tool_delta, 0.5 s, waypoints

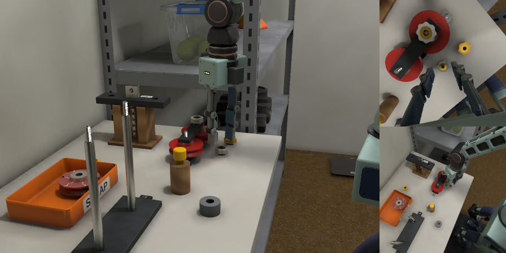R 70 352 928, 0 100 0, 76 0 65, 44. Base. Camera 405, 0 34 94, 100 1 0

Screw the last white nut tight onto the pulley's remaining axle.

R500500527500500502500
